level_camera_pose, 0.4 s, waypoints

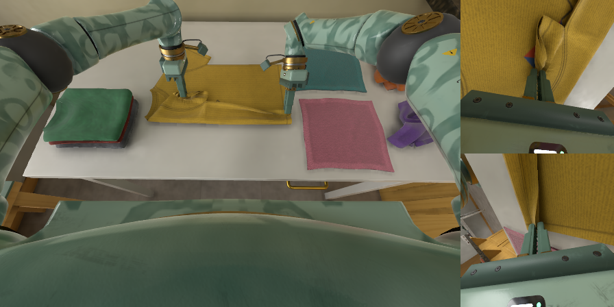R 191 481 344, 1 76 -65, 0 65 76, 4. L -164 481 415, 0 97 -26, -1 -26 -97, 4. Base. Head 0 69. Camera 1288, 0 93 36, 100 0 0
R548620336501576435500565576004 L459620354500597474499474403004 B500500500 E500500

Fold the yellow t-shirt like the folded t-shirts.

R548620336500576435501565576032 L459620354500597475499475403036
